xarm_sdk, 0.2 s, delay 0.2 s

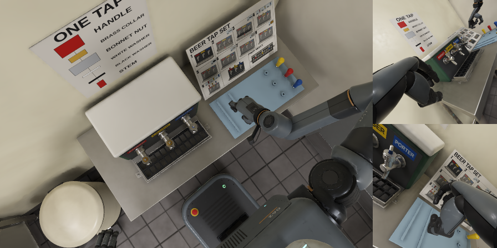R 381 -286 978, 4 0 -100, 100 -8 4, 13, tips 17 26 107, 26 66 109, 6 44 75, -13 41 67. L 330 371 976, 37 -39 -84, -60 59 -54, 22, tips 17 -27 123, 25 -66 124, 6 -66 125, -14 -66 121. Base. Camera 316 44 2107, 15 -13 -98, -65 -76 0
right.set_servo_cartesian([380.6, -286.4, 978.0, 177.9, -0.2, 85.6])
right.set_gripper_position(111)
right.move_thumb(16.7, 26.1, 107.3)
right.move_index(25.7, 66.4, 109.2)
right.move_middle(5.6, 43.9, 74.8)
right.move_ring(-13.1, 40.6, 67.0)
left.set_servo_cartesian([329.8, 371.0, 976.3, -147.6, -0.9, -134.8])
left.set_gripper_position(195)
left.move_thumb(16.5, -27.4, 123.2)
left.move_index(25.2, -66.0, 124.5)
left.move_middle(5.6, -65.8, 124.9)
left.move_ring(-14.3, -66.2, 121.0)
base.move(0.0, 0.0, 0.0)

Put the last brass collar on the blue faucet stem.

right.set_servo_cartesian([348.4, -369.1, 925.8, 179.0, 0.0, 85.1])
right.set_gripper_position(109)
right.move_index(25.4, 66.5, 109.2)
right.move_middle(5.6, 43.9, 74.9)
right.move_ring(-13.2, 40.6, 67.1)
left.set_servo_cartesian([329.9, 370.9, 976.0, -147.6, -0.9, -134.8])
left.set_gripper_position(196)
left.move_thumb(16.8, -26.8, 122.9)
left.move_index(24.8, -66.0, 124.4)
left.move_middle(5.6, -65.6, 124.7)
left.move_ring(-14.0, -65.9, 121.0)
